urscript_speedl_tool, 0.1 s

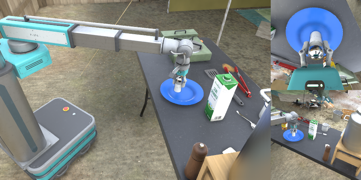R 222 627 800, 0 100 0, -81 0 58, 37. Camera 719, 0 64 77, 100 0 0

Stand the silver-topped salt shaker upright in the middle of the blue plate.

speedl(in_tool([0.000, 0.000, 0.076, 0.00, 0.00, 0.00]), a=5)
rq_move(157)
